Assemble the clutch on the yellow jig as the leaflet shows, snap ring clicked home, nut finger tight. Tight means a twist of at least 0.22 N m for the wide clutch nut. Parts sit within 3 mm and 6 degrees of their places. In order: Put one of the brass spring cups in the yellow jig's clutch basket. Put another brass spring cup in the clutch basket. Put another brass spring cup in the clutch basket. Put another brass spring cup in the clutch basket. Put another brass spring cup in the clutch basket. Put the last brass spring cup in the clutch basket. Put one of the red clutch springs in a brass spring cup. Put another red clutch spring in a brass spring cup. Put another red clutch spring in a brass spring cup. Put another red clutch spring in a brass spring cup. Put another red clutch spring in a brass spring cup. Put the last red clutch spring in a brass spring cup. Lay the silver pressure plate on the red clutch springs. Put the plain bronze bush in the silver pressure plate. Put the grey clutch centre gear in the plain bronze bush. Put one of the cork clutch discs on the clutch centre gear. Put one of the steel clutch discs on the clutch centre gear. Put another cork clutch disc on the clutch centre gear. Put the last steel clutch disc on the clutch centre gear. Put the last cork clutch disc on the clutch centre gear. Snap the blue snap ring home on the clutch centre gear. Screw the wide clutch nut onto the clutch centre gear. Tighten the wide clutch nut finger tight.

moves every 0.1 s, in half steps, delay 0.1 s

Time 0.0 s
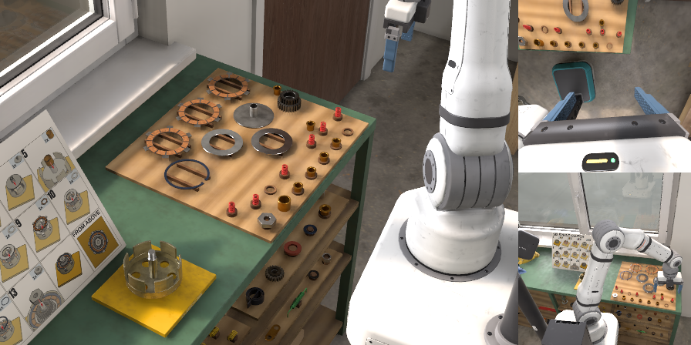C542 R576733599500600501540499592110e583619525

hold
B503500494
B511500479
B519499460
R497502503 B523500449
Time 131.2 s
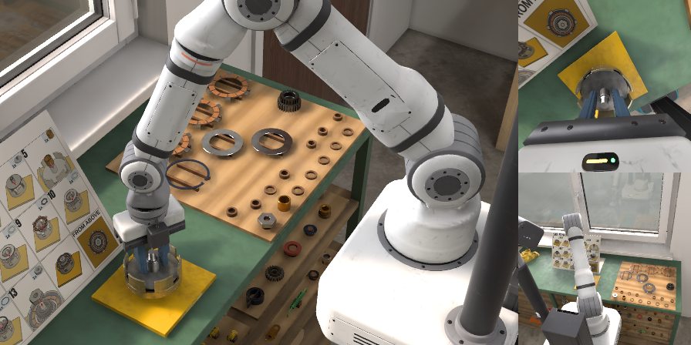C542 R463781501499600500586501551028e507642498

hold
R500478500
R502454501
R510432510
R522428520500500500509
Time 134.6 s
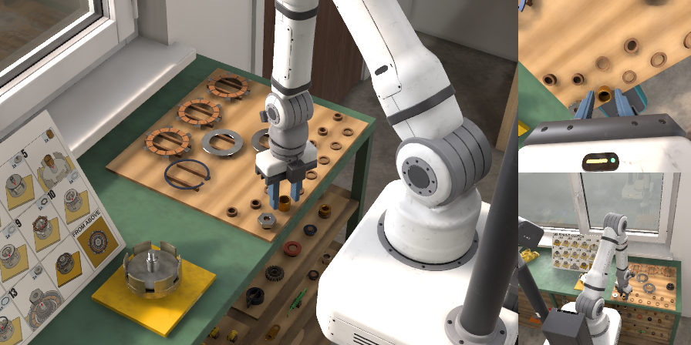C542 R522792554500600500586500551037e529642546

R500498500500500500482
hold
hold
hold
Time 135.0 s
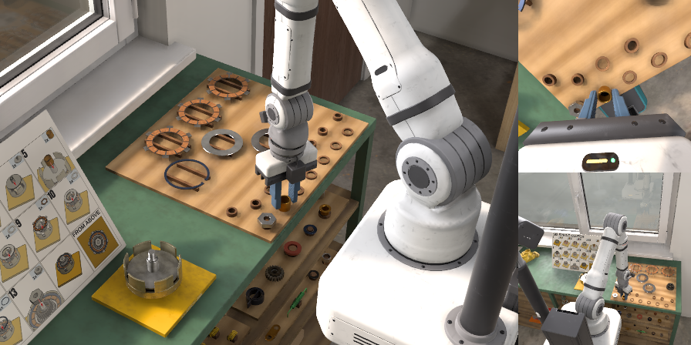C542 R522792554500600500586500551026e529642546

hold
hold
R500500500500500500493
R500500500500500500504
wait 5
R500480500
R498458496
R481440482
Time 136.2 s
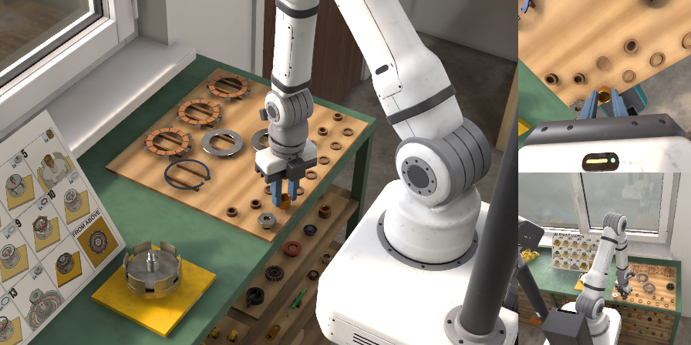C542 R522791554499600500586500551025e530640545

R459438464
R440450446500500500500
R430464436
R425472433
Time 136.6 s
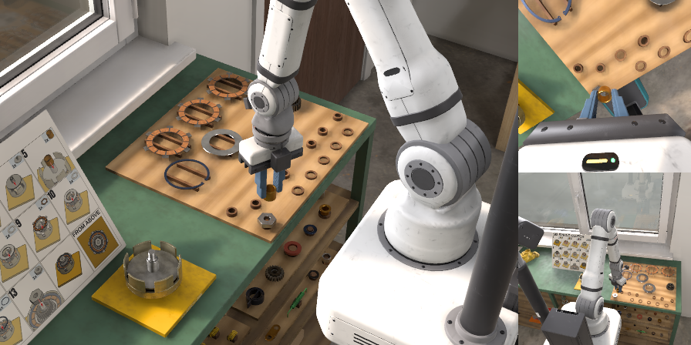C542 R512778546499600501586500551025e533631531

R423474432
R423472429
R423472429
R422474431
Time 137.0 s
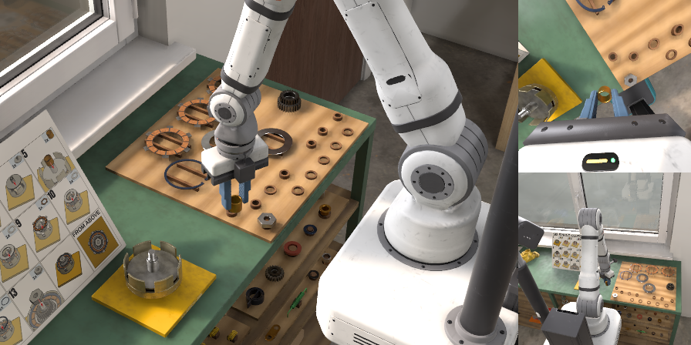C542 R498773533499600501586500551025e529628518

R420474432
R422472431
R422472431
R423474432500500500500
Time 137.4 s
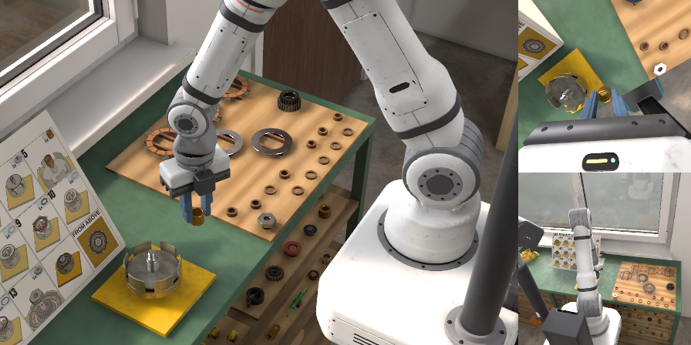C542 R479766516499600500586500551025e526628507

R425478433
R438494442
R452514457
R474526477
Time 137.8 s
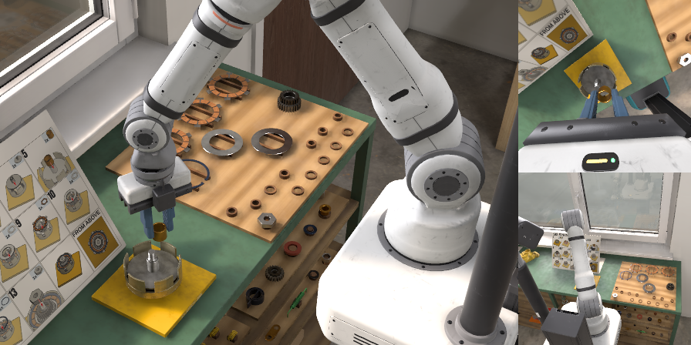C542 R465763503500600501586500551025e521630499

R490528493
R500516500
hold
hold
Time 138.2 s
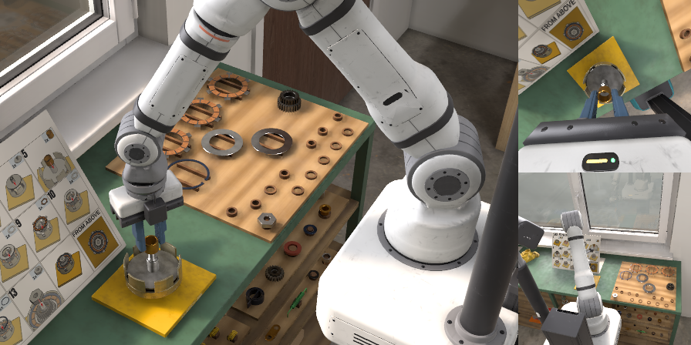C542 R463768501499600500586500551025e516634498

R500516500
R500532500
R500532500
R500520500
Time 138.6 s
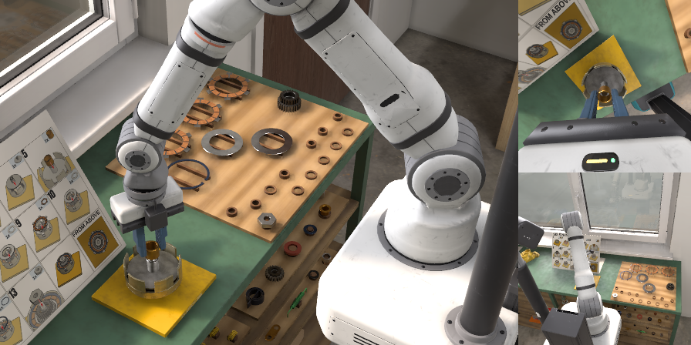C542 R463772501499600500586500551025e514635498

R502514501
R500512500
hold
hold
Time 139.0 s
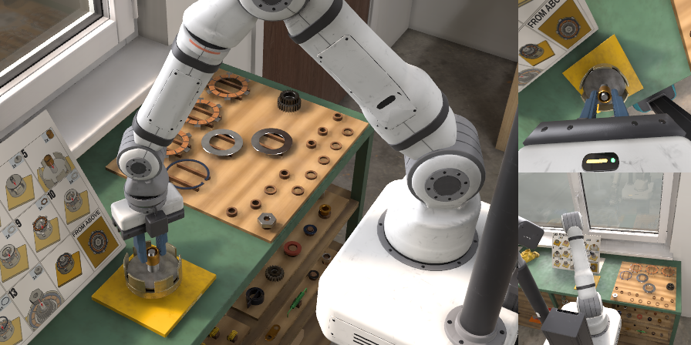C542 R463775501499600500586500551025e512638498

hold
R502512501
R502524501
R500526500
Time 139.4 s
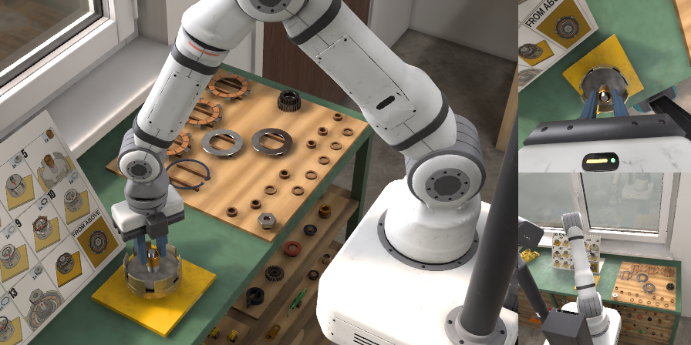C542 R463776501499600500586501551025e511638498

R500518500500500500514
R501510498500500500508
hold
hold
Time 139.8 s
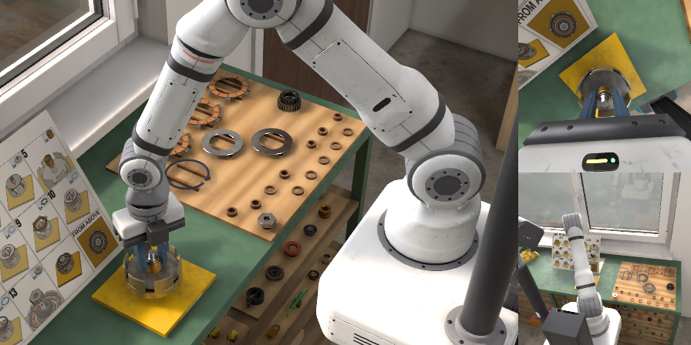C542 R463780501499600500586501551032e508641498

hold
hold
R500478500
R500454503
R507436517
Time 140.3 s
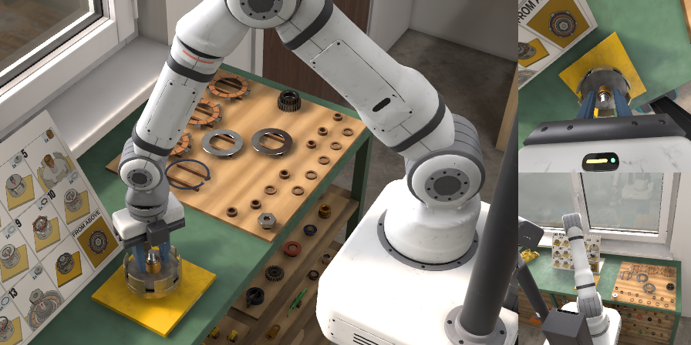C542 R463779501500600500586500551033e509640498

R516434536500500500523
R529458564
R540490586500500500500
R546506598
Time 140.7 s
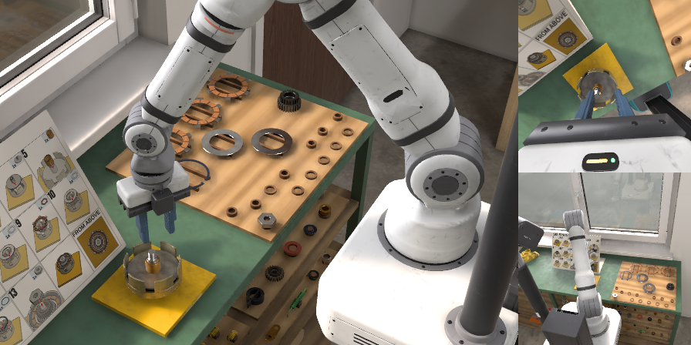C542 R466767509499600500586501551042e519632502

R546506598
R546504598
R546506598
R545508600
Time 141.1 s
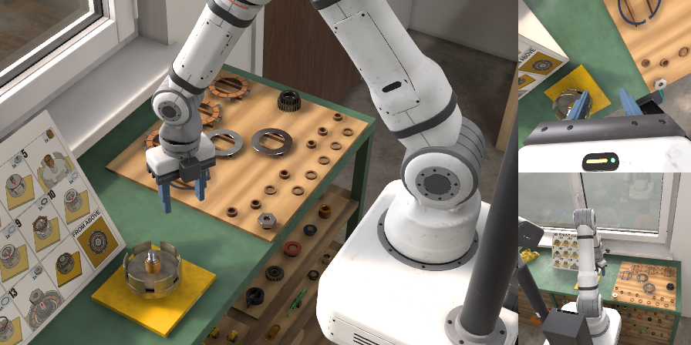C542 R476768530499600500586501551056e523631513

R545506600
R545506600
R546506598500500500500
R546508598
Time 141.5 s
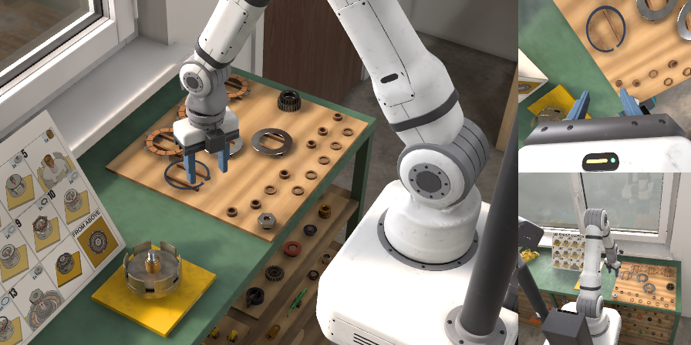C542 R486769551499600500586501551056e527632526

R545506600
R545506600
R545506600
R546508598
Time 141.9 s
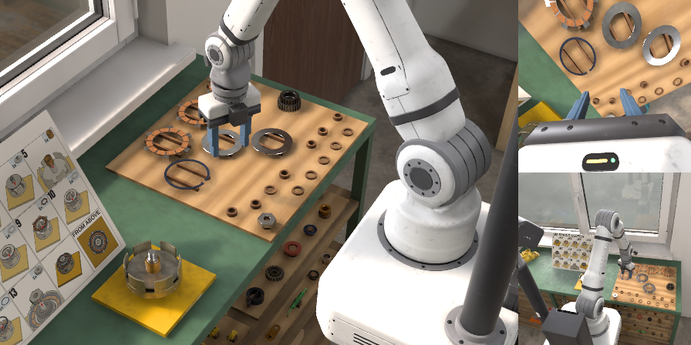C542 R496771572499600500586501551056e533634538

R546506598
R546506598
R545506600502500501500
R545508600
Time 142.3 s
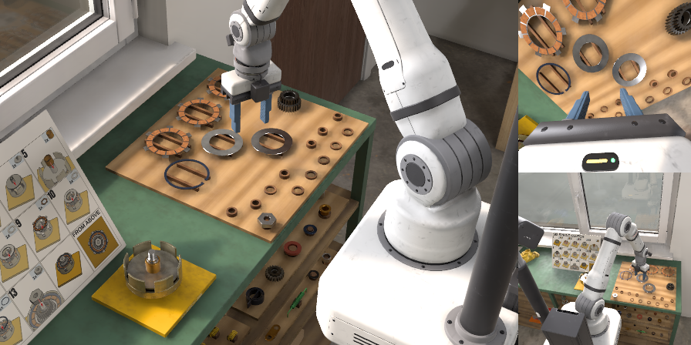C542 R505772590499600500586501551056e538639549

R546506598
R546506598
R546506598
R545508600
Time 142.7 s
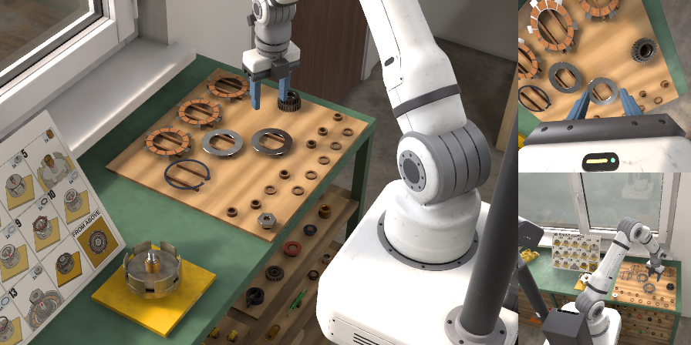C542 R516774614498600500586501551056e544645560

R543510596
R537522580
R529532559
R514536532
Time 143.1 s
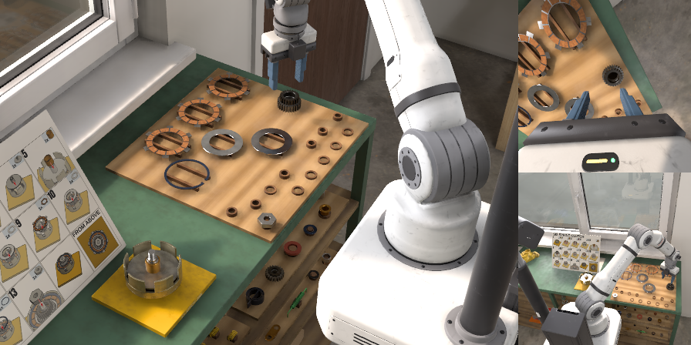C542 R525776634499600500586501551056e549654571

R505532511
R500520500
hold
hold
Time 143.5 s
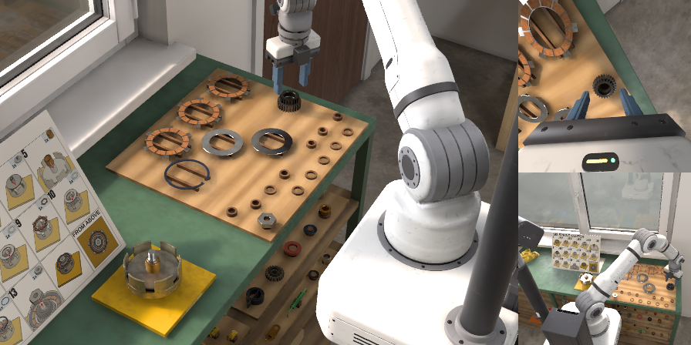C542 R527783638499600500586501551056e550660575

hold
hold
R498518499
R497536500
R497540500
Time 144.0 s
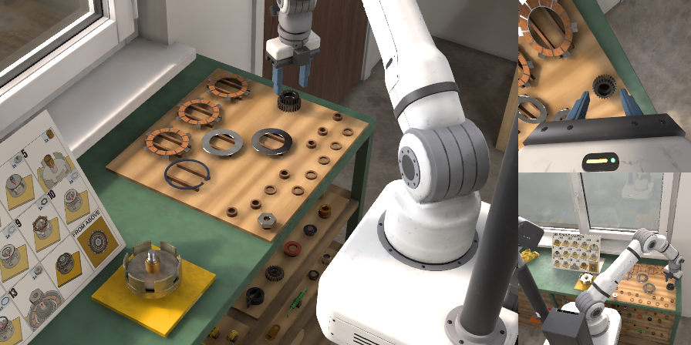C542 R527784638499600501586501551056e549661576

R500530500
R500514500
R500504500
hold
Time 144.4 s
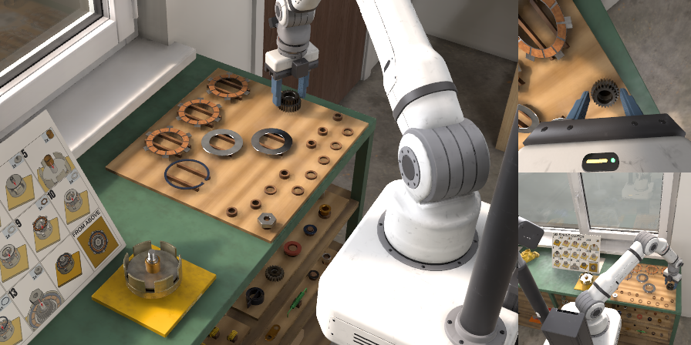C542 R526791638499600500586501551056e548665578

R501500498500500500478
hold
hold
hold
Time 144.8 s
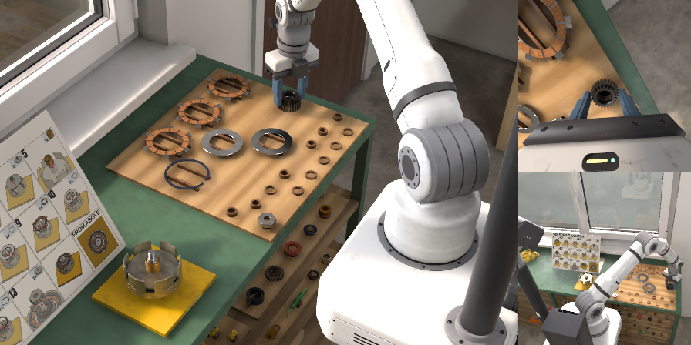C542 R526791638499600500586501551051e548665578

hold
hold
R500500500500500500514
R500500500500500500505
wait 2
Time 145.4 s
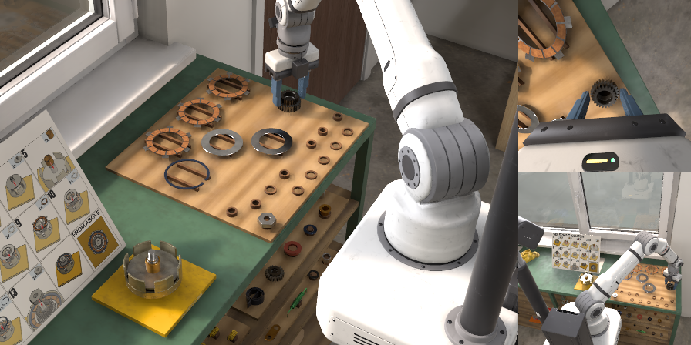C542 R526791638499600500586501551060e548665578

hold
hold
R500490500
R500472500
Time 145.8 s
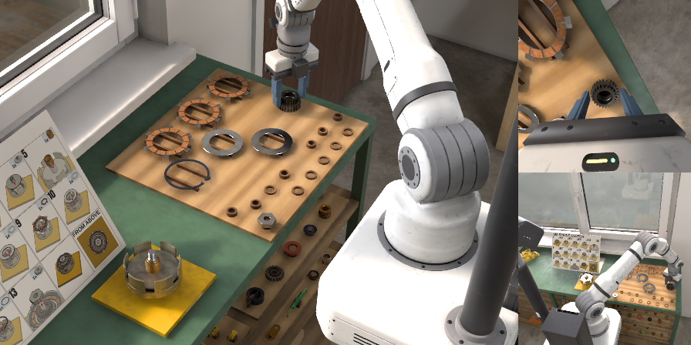C542 R526791638499600500586501551056e548665578

R500460500
R500462500
R500474500
R500486500
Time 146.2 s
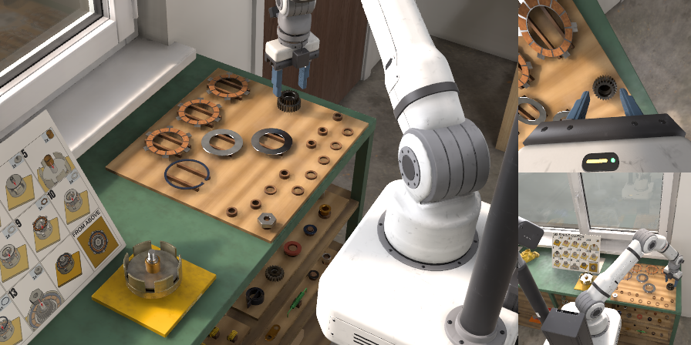C542 R526783638499600501586501551056e549661576

hold
hold
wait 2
R500520500
R500538500
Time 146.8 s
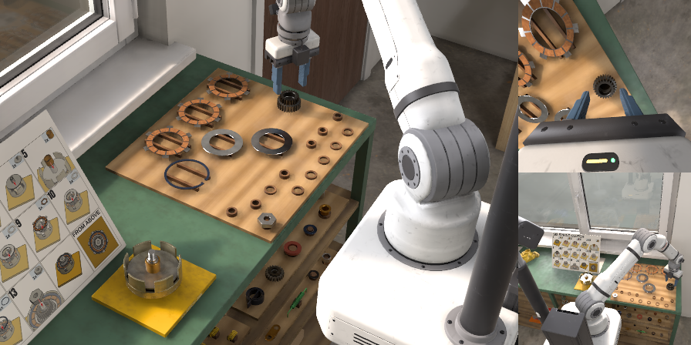C542 R526782638499600500586501551056e549660575

R501542498
R501530498
R501516498500500500500
hold
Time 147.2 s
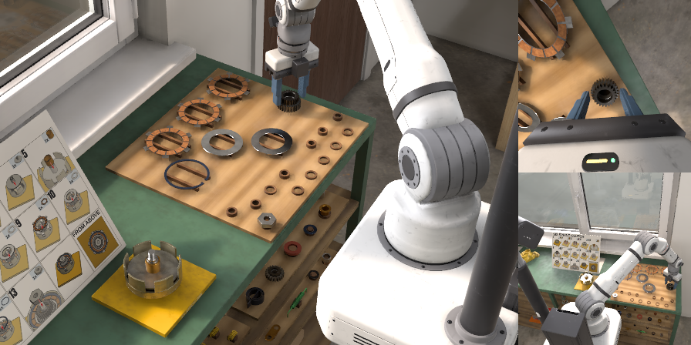C542 R527790638499600500586501551056e548665577

hold
R500500500500500500478
hold
hold
hold
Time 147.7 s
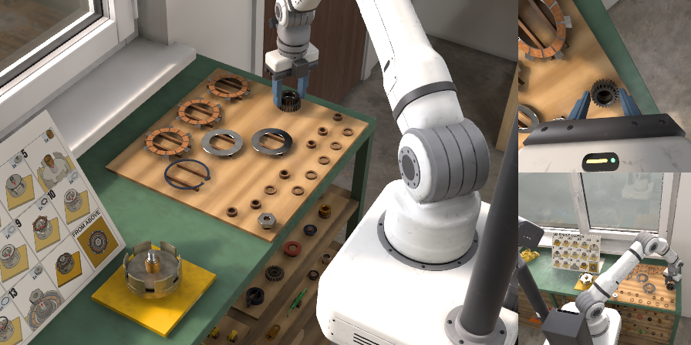C542 R527791638499600500586501551051e548665578

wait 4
R500498500500500500514
R500498500500500500505
hold
hold
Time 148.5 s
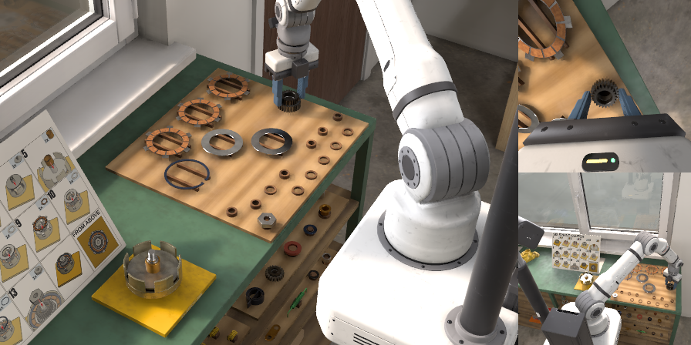C542 R526791638499600500586501551056e548665578

R500490500
R500472500
R500462500
R500462500
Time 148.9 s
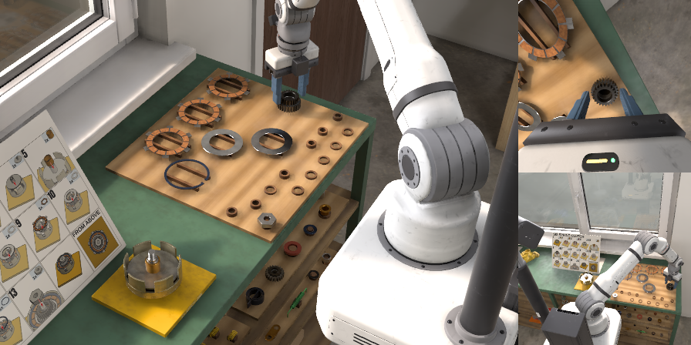C542 R526788638499600500586501551056e549664577

R500474500
R500486500
hold
hold
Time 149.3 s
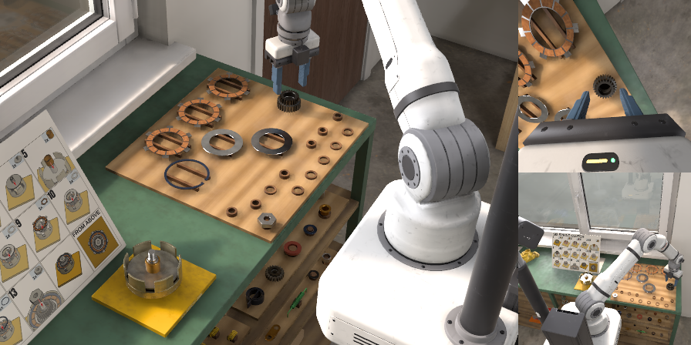C542 R526782638499600500586501551056e549660575

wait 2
R500520500
R500538500
R500542500
R500530500
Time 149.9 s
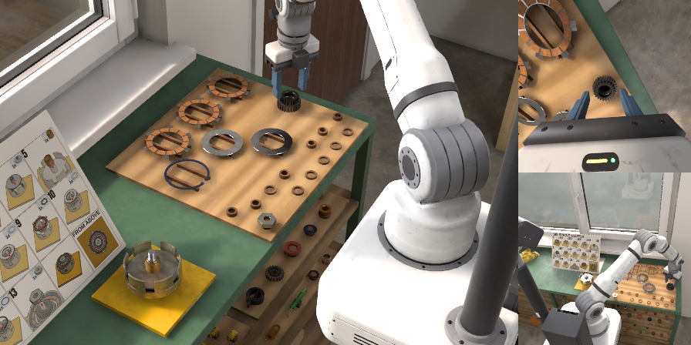C542 R526786638499600500586501551056e549663576

R501516498
R500506500
hold
R500500500500500500478
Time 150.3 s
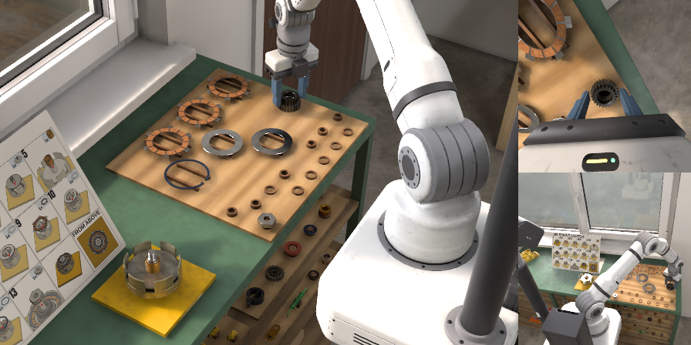C542 R526791638499600500586501551056e548665578

hold
hold
hold
hold
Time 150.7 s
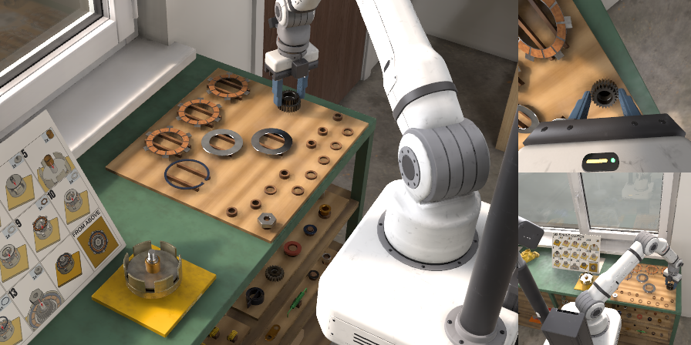C542 R526791638499600500586501551051e548665578

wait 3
R500498500500500500515
R500498500500500500505
hold
hold
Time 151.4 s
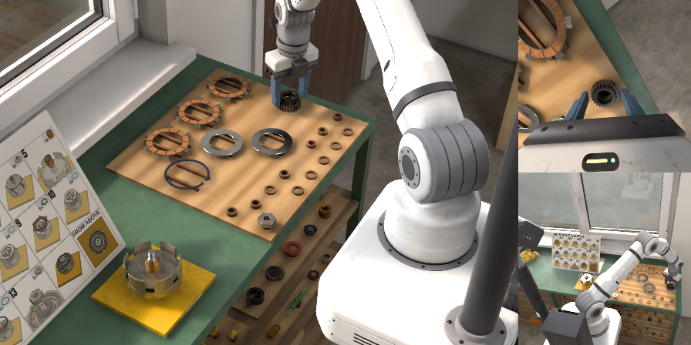C542 R526791638499600500586501551065e548665578

hold
hold
R501490498
R500472500
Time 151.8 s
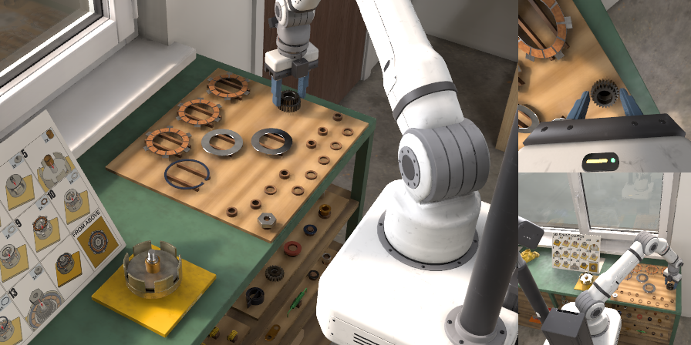C542 R526791638499600500586501551056e548665578

R500462500
R500462500
R500474500
R500486500
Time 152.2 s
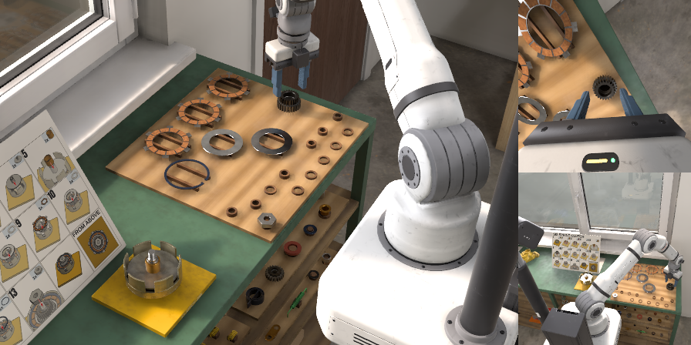C542 R526783638499600500586501551056e549661576

hold
hold
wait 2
R500520500
R500538500
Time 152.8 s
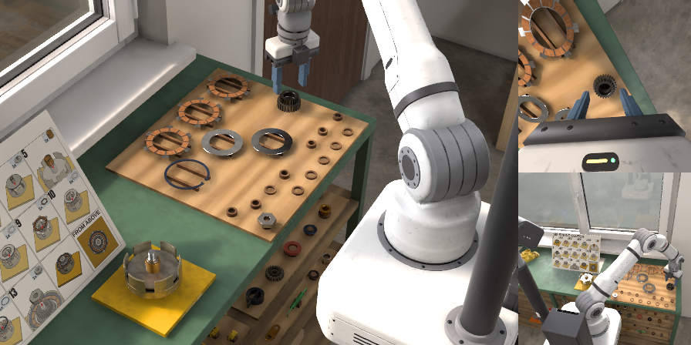C542 R526782638499600500586501551056e549660575

R498542499
R500530500
R500516500
hold
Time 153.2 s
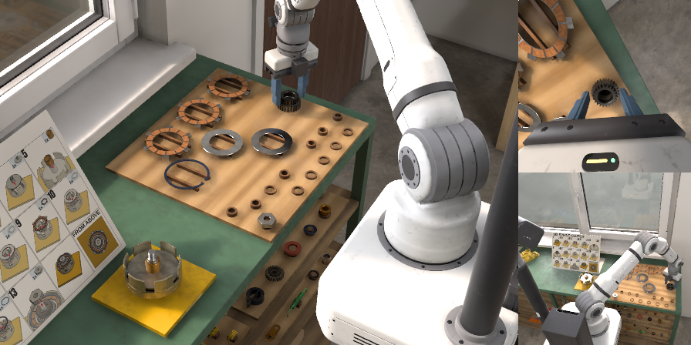C542 R526790638499600500586501551056e548665578

hold
R501500498500500500478
hold
hold
hold
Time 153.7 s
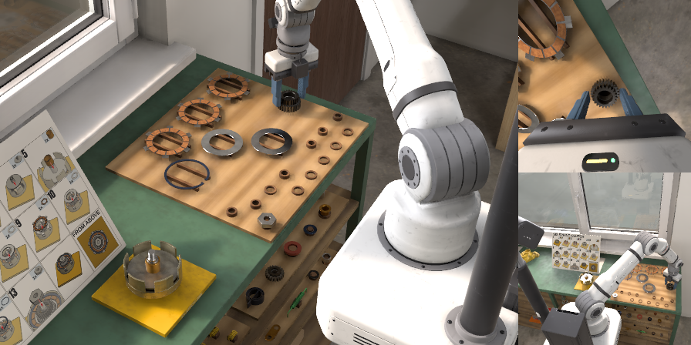C542 R526791638499600500586501551051e548665578

hold
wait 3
R500498500500500500514
R500498500500500500505
hold
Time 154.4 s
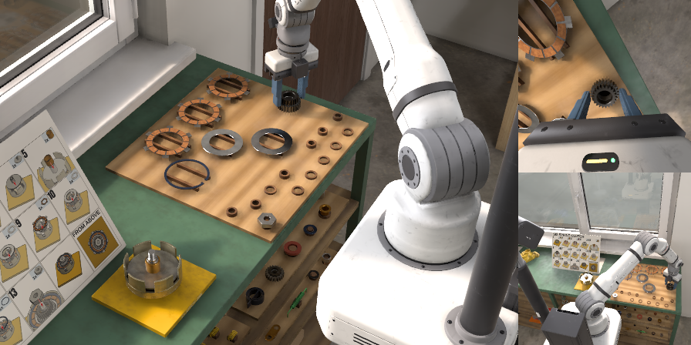C542 R526791638499600500586501551053e548665578

R500500500
R500490500
R500472500
R500460500
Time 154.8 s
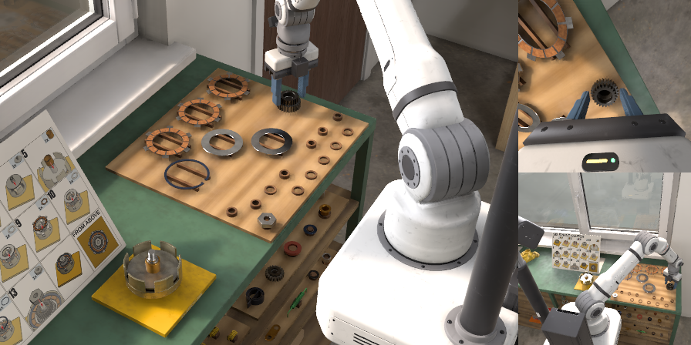C542 R526790638499600500586501551056e548665578

R500462500
R500476500
R500488500
R500496500
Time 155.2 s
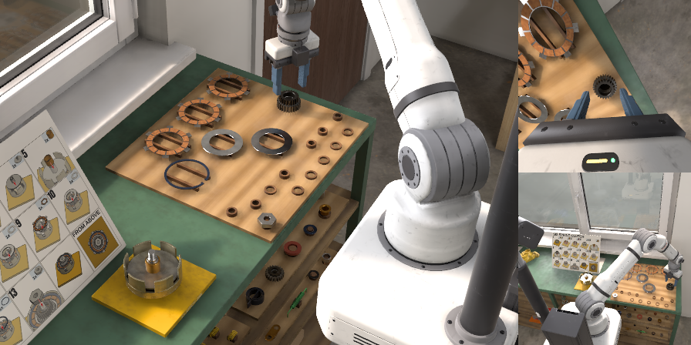C542 R526783638499600500586501551056e549660575

hold
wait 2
R500520500
R500538500
R500542500
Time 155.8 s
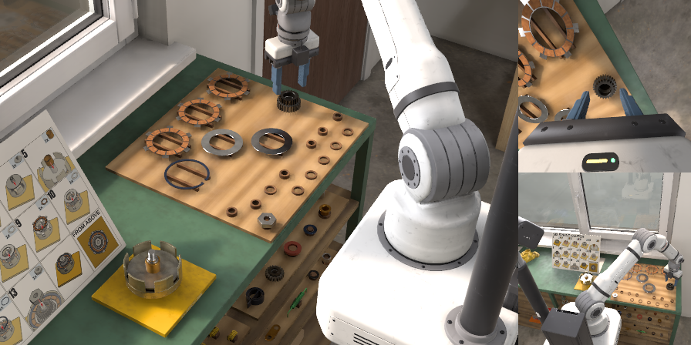C542 R526784638499600500586501551056e549661575

R500530500
R500516500
hold
hold
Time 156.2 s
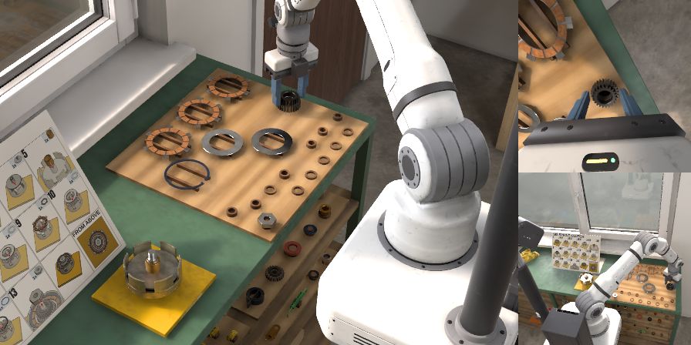C542 R526791638499600500586501551056e548665578

R500500500500500500478
hold
hold
hold
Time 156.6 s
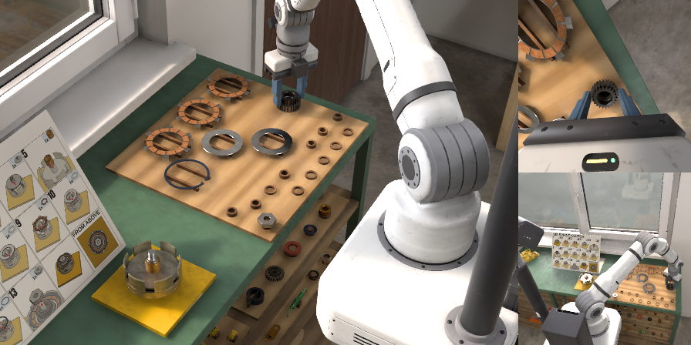C542 R526791638499600500586501551051e548666578

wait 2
R501498498500500500514
R501498498500500500505
hold
R500500500
R500490500
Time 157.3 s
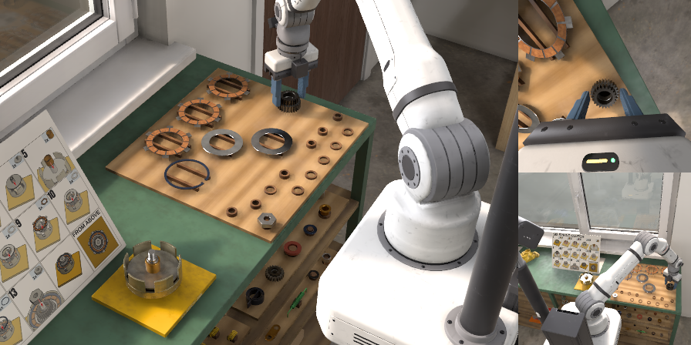C542 R526791638499600500586501551056e548665578

R500472500
R500460500
R500462500
R500474500
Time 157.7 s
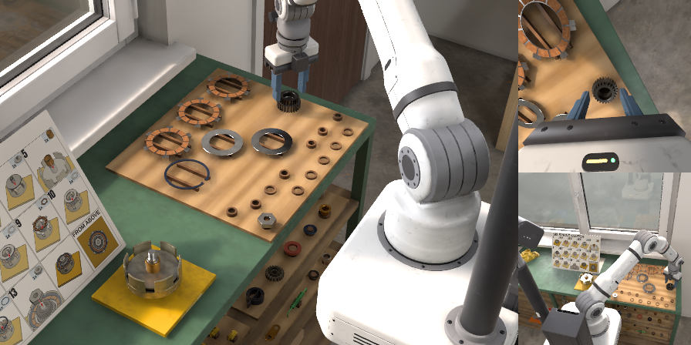C542 R526786638499600500586501551056e549662576

hold
R500496500
hold
R500500500
hold
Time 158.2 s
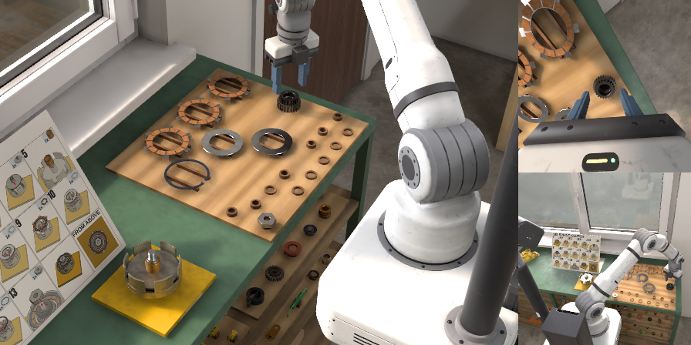C542 R526782638499600500586501551056e549660575

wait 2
R500518497
R501536496
R501542498
R500532500
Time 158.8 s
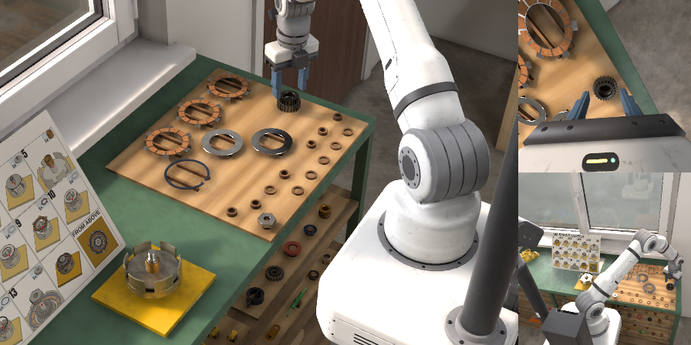C542 R526786638499600500586501551056e549662576

R500518500
hold
hold
R501498498500500500478
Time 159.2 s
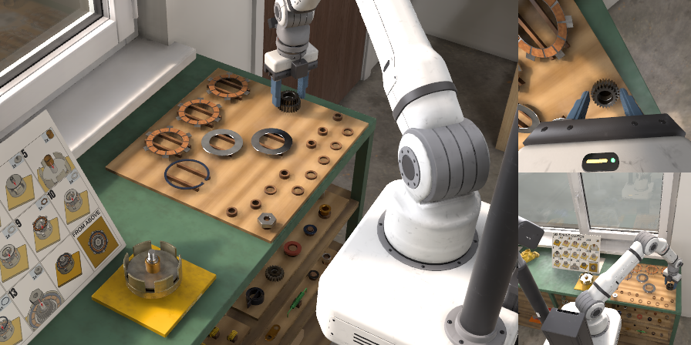C542 R526791638499600500586501551056e548665578

hold
R500500500
hold
hold
